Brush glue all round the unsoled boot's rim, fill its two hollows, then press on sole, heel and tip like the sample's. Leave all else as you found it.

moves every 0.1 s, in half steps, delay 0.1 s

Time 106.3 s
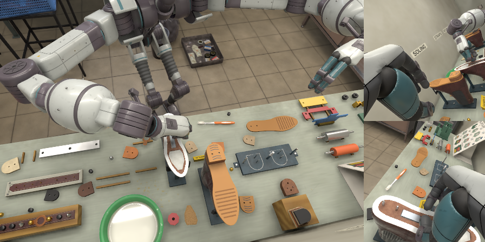C559 R498674339493599515599505513004t524540633i527575635m509555592e377642370 L614631365460584465562554558030t522468653i530417655m506417655e643640500

R500512500t500501500i500500501m500500501
R502510499i500501501
R502512499m500500501
R500512500
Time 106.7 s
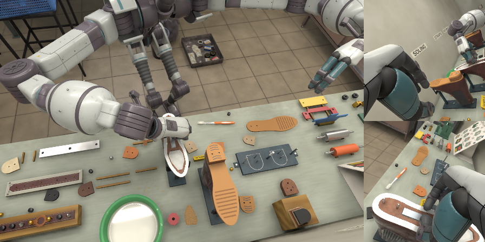C559 R498676339493599515599505513002t524542633i527575635m508554593e377643370 L614631365460584465562554558030t522468653i530417655m506417655e643640500

R500510500
R500510500
R500510500
R500510500
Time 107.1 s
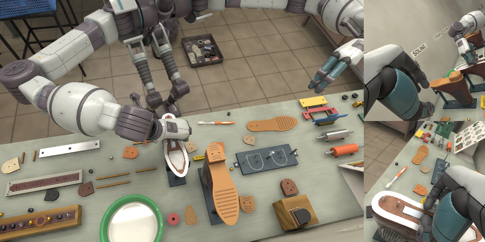C559 R498679339493599515599505513003t524541633i527575636m508554593e377644370 L614631365460584465562554558030t522468653i530417655m506417655e643640500

R500510500
R500498500
hold
hold
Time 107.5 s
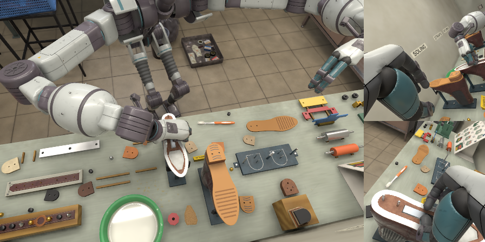C559 R498679339493599515599505513003t524541633i527575635m508554593e377644370 L614631366460584465562554558030t522468653i530417655m506417655e643640500

hold
hold
hold
R499496498
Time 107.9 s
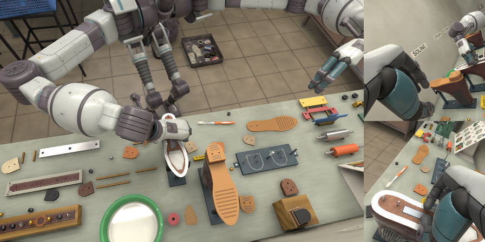C559 R498679339493599515599505513003t524541633i527575636m508554593e377644370 L614631365460584465562554558030t522468653i530417655m506417655e643640500

R499490498
R500480494
R501474486499500498500
R506470466497500497500
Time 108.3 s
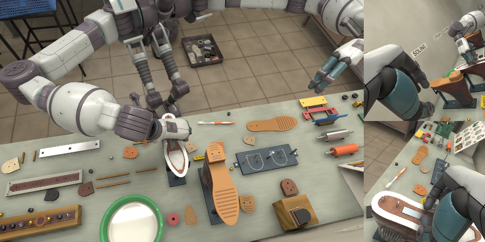C559 R498677339493599515599505513003t524541633i527575636m508554593e377643370 L614631365460584465562554558030t522468653i530417655m506417655e643640500

R508470448495502494500
R511478427495504491500e522492489
R514486412494504490500e528492487
R518496401491504489500
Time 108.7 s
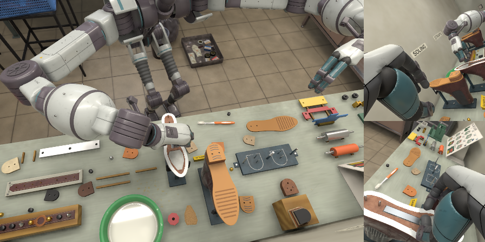C559 R499672330497599513599502512003t524541633i527575636m508554593e381642368 L614631365460584465562554558030t522468653i530417655m506417655e643640500

R521506398490506488500
R524516398490506488500
R521526401490504488500e544512481
R518540413491504489500
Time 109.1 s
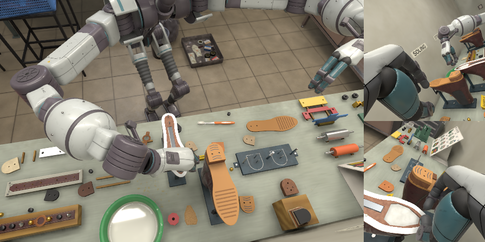C559 R505672306507600507599493508003t524541633i527575636m508554593e390644364 L614631365460584465562554558030t522468653i530417655m506417655e643640500

R516548429492504491500
R511564448493504495500
R508570467495502497500
R504578483e500532500
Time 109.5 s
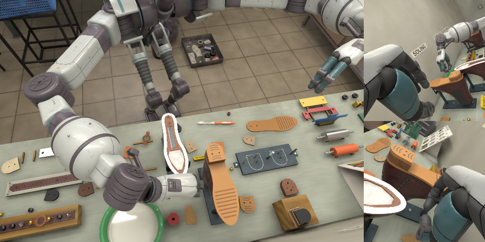C559 R508681291513599503599487506003t524541633i527575636m508554593e398649361 L614631365460584465562554558030t522468653i530417655m506417655e643639500

R500580494e494530502
R500580500e491528502
R501580502e493534504
R503574500e497530503
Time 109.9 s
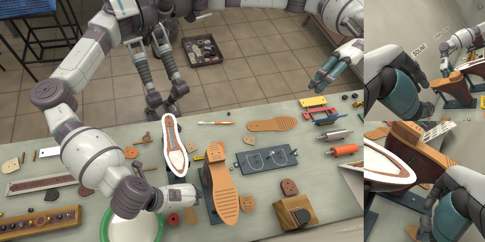C559 R509698288514599501599486506003t524541633i527575636m508554593e398656361 L614631366460584465562554558030t522468653i530417655m506417655e643640500

R504568499e501526502
R509562498e507524499
R513552494
R518540493
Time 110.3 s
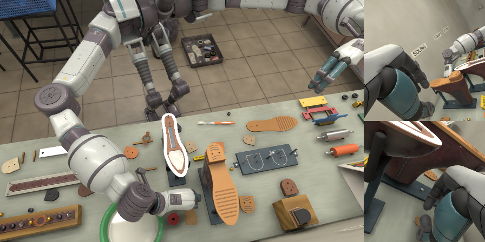C559 R510712288514599501599486506003t524541633i527575636m508554593e398662361 L614631365460584465562554558030t522468653i530417655m506417655e643640500

R521532490
R521526487
R521522487
R519516489
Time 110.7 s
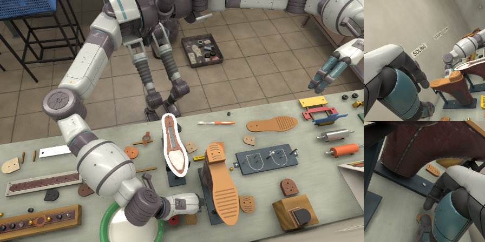C559 R514721286514599501599486507003t524541633i527575636m508554593e404665359 L614631365460584465562554558030t522468653i530417655m506417655e643640500

R515512490
R512508492
R508504494
hold
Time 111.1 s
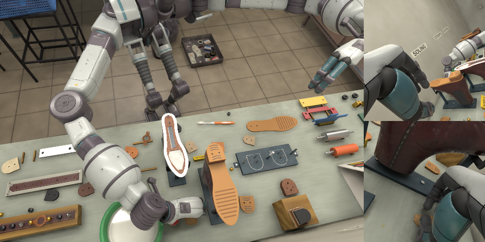C559 R517724284514599502599486507003t524541633i527575636m508554593e409667358 L614631365460584465562554558030t522468653i530417655m506417655e643640500

hold
hold
R502502499499502498500
R504504499
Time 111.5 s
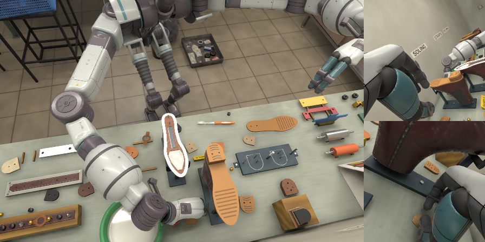C559 R518724283514599501599486507003t524541633i527575636m508554593e409667358 L614631365460584465562554558030t522468653i530417655m506417655e643640500

R507506499
R507508499
R504510499
R502512499
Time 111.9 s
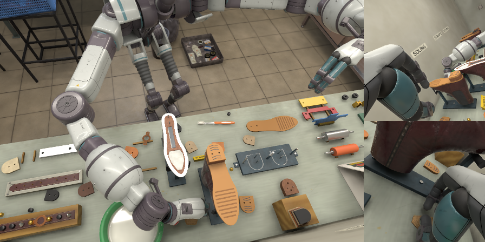C559 R519725283514599501599486506003t524541633i527575636m508554593e410668358 L614631365460584465562554558030t522468653i530417655m506417655e643640500

R500512500
R500500500
hold
Rt500499501
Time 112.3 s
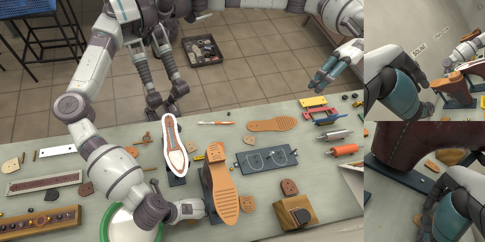C559 R519726283514599501599486506002t524542632i527575636m508554593e410669358 L614630366460584465562554558030t522468653i530417655m506417655e643640500

hold
hold
hold
hold
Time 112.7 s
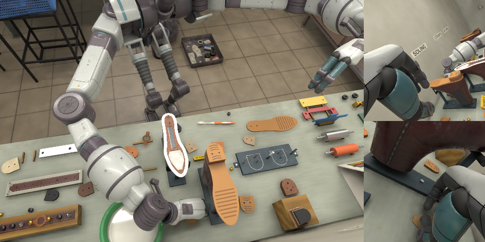C559 R520726283514599501599486506003t524542633i527575636m508554593e410669358 L614631365460584465562554558030t522468653i530417655m506417655e643640500

R497502500
R497504500
R497504503
R497504505
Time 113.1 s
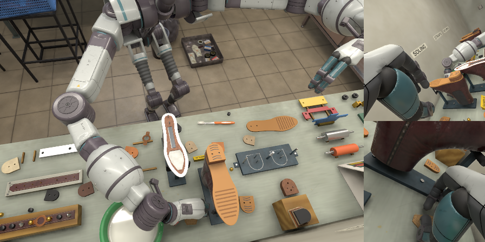C559 R519726283514599501599486506002t524542633i527575636m508554593e410669358 L614631365460584465562554558030t522468653i530417655m506417655e643640500

R492506509t501499502
R490506513
R486506517t501498502
R484506519
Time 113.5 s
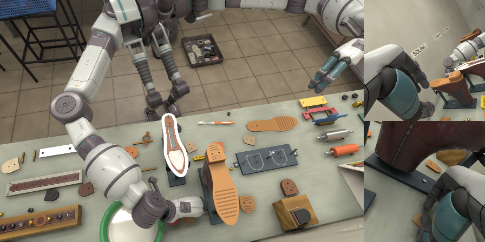C559 R518726284514599500599486506001t524543633i527575636m508554593e407669359 L614631366460584465562554558030t522468653i530417655m506417655e643640500

R483506520t500497502
R484506521500500500500t500496502
R483506520
R483506520
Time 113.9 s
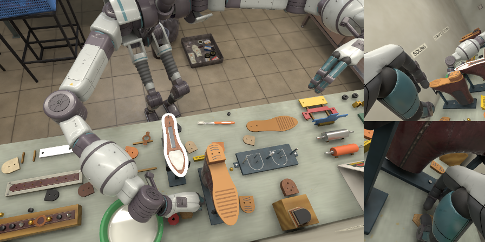C559 R514726289514599500599486506001t524543633i527575636m508554593e401669360 L614631366459584465562554558030t522468653i530417655m506417655e643640500

R483506520t501496502
R484506519
R489508515
R492508509t500496502
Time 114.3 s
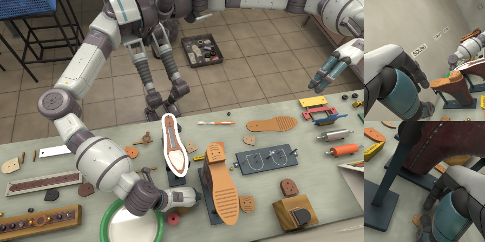C559 R511726293514599500599486506002t524542633i527575636m508554593e395669362 L614631366459584465562554558030t522468653i530417655m506417655e643640500

hold
R498508501
R498508501
hold
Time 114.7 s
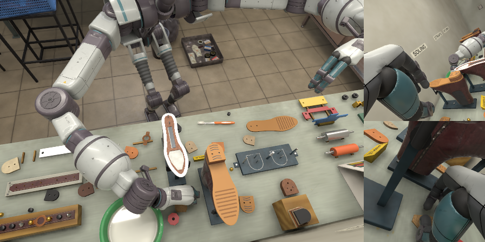C559 R510726294514599500599486506003t524541633i527575636m508554593e394669363 L614630366460584465562554558030t522468653i530417655m506417655e643640500

Rt500495503i500501500
R498504501t500491502i499505499
R500498500t500486503i499508500
R499492498t500483502i498510500
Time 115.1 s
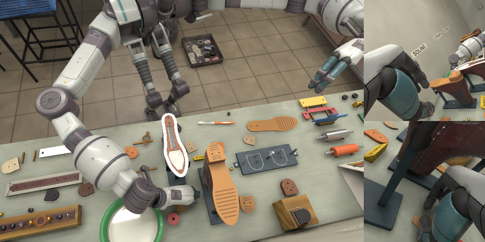C559 R510726294514599500599486506006t524540634i527577635m508554593e394669363 L614631366460584465562554558030t522468653i530417655m506417655e643640500

R499486498t500482500i498510500
R499488496500498503500t500483501i499510501
R496492493500494506500t500497499
R495500488499492508500t500505499
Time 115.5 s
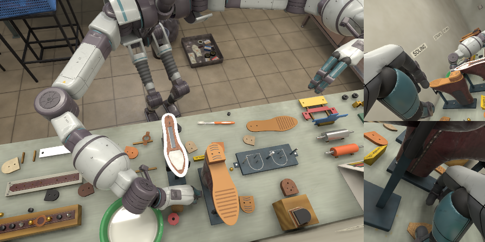C559 R510724294513599500599487506034t524518635i525590636m508554593e394668363 L614631365460584465562554558030t522468653i530417655m506417655e643640500

R494504487501492510500i500501500
R492504488501492510500
R492504488499492511500
R495504491499494508500
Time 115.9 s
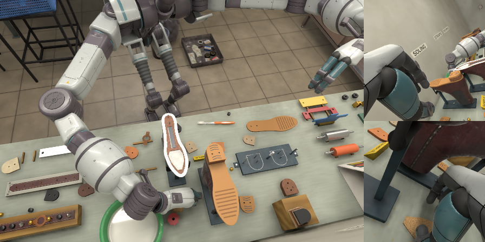C559 R508724291507600501599493512031t524523634i525593636m508554593e399667361 L614631365460584465562554558030t522468653i530417655m506417655e643640500

R496504493500496506500
hold
R500500497
R502498499498500501500
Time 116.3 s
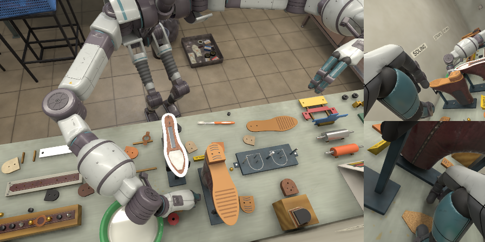C559 R507725290503600501599497515030t524523634i525593636m508554593e402666360 L614631365460584465562554558030t522468653i530417655m506417655e643640500

hold
R500500500
R496502501
R492504499500498500500
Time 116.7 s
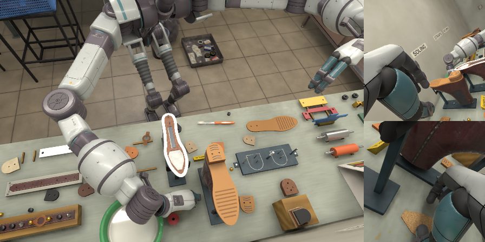C559 R507724289502600500599498515030t524523634i525593636m508554593e402666360 L614631365460584465562554558030t522468653i530417655m506417655e643640500

R490504498
R492504499
R490504501e493494501
R490506501
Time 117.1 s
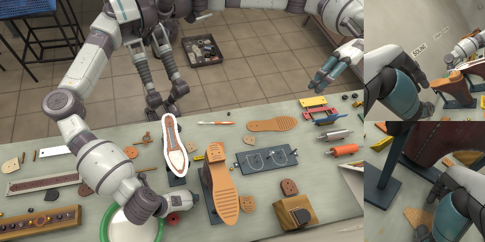C559 R505725289502600500599498516030t524523634i525593636m508554593e401667360 L614631365460584465562554558030t522468653i530417655m506417655e643640500

R492506499500498500500
R494508500
R500500500500500500500
R500500500
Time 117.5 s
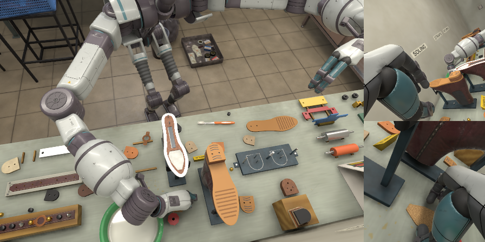C559 R504726289502600500598498517030t524523634i525593636m508554593e401666360 L614630366460584465562554558030t522468653i530417655m506417655e643640500

hold
hold
hold
hold
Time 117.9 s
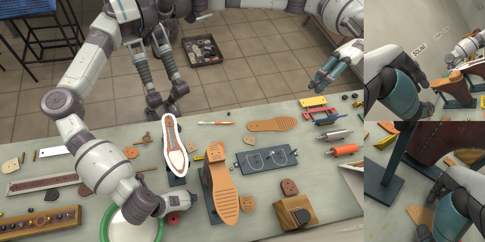C559 R504726289502600500599498517030t524523634i525593636m508554593e400666360 L614631365460584465562554558030t522468653i530417655m506417655e643640500

Rt500501500i500499499
R497500500t500505500i500495499
Rt500505499
Ri500496500
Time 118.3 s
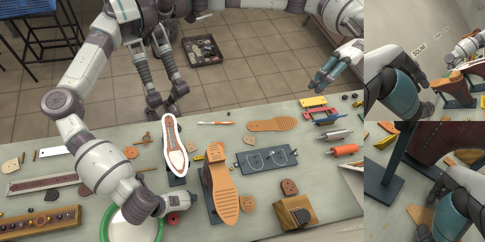C559 R504726289502600500599498517029t524524634i525592636m508554593e400666360 L614631365460584465562554558030t522468653i530417655m506417655e643640500

Rt500502500i501495500
Rt500503500i501495500
Rt500503500i501495500
Rt500503500i500495500
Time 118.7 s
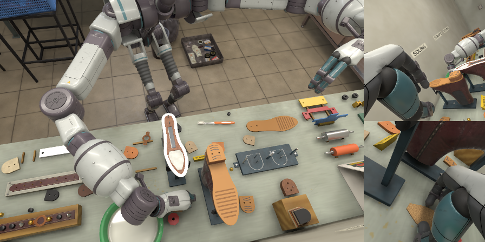C559 R503726289502600500599498517021t524529633i525586635m508554593e400666360 L614631365460584465562554558030t522468653i530417655m506417655e643640500

Rt500503500i500495500
Rt500503500i500495500
Rt500503500i501495500
Rt500503500i501495500
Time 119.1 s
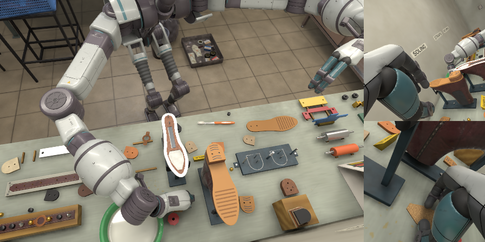C559 R503726289502600500599498517014t524533633i526580635m508554593e400666360 L614631365460584465562554558030t522468653i530417655m506417655e643640500

Rt500504500i501495500
Rt500504500i501495500
Rt500504500i500495500
Rt500504500i500495500
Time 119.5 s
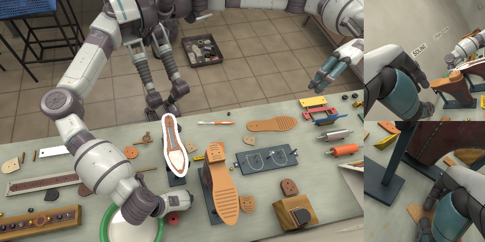C559 R503726289502600500599498517005t524538633i527573636m508554593e400666360 L614631365460584465562554558030t522468653i530417655m506417655e643640500

Rt500504500i500495500
Rt500505500i501495500
Rt500505500
Rt500505500
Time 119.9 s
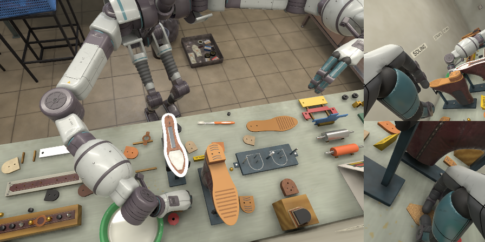C559 R503726289502600500599498517000t524543634i528566636m508554593e400666360 L614631365460584465562554558030t522468653i530417655m506417655e643640500

R500502500t500505500
Rt500505500
Rt500500499
Rt500502498i500498498m500500498
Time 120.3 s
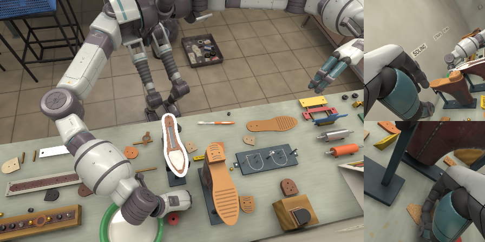C559 R503726289502600500599498517000t524547634i528565636m508554593e400666360 L614631365460584465562554558030t522468653i530417655m506417655e643640500

Rm500500496
Ri500498499m500500497
R500496500t500500499i500501500
R500492500t500497500i499506500m500500502
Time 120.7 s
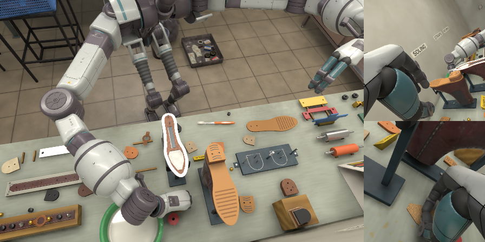C559 R503726289502600500599498517000t524548633i528564635m508554590e400666360 L614631365460584465562554558030t522468653i530417655m506417655e643640500

R503492500t500494500i499510500m500500503
R506496500500500497500
R507498502500500494500m500500502
R508500503501500492500
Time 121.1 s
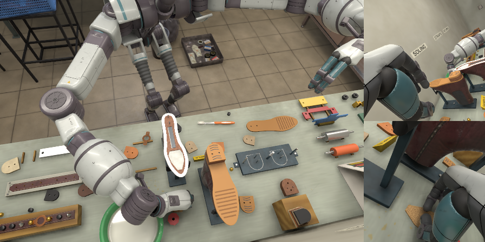C559 R504725289502600500599498517000t524544633i527572635m508554592e400666360 L614631365460584465562554558030t522468653i530417655m506417655e643640500

R510500502501500492500
R510500502502500493500
R510502502502500493500
R508502503502500493500
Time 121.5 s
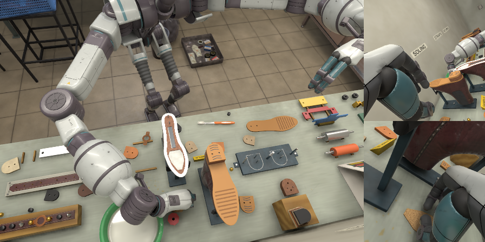C559 R506725290508600501598492517002t524542633i527575635m508554593e400668361 L614631365460584465562554558030t522468653i530417655m506417655e643640500

R507502502500500494500
R506502500500500494500
R503506500
R500510500
